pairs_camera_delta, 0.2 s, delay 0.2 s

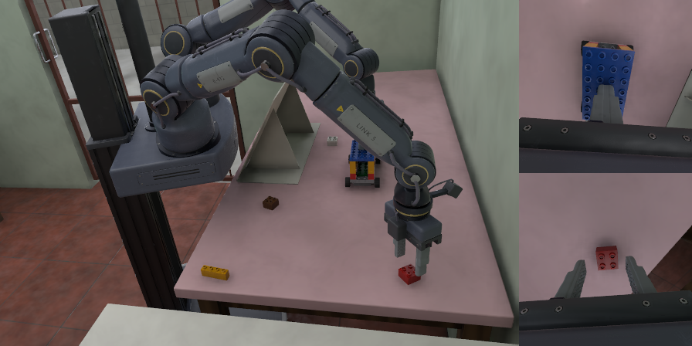R 305 176 877, 14 86 50, 37 42 -83, 53. L 282 -79 1186, 13 86 50, -96 -1 27, 0. Base. Camera 1417, -14 -85 -50

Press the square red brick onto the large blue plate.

R: position x=+2 y=+17 z=+7 rotation rx=+0.0 ry=+0.0 rz=+0.1 | L: position x=+1 y=+0 z=+0 rotation rx=+0.2 ry=-0.1 rz=+0.0 | base forward=+0 left=+0 turn_left=+0.0
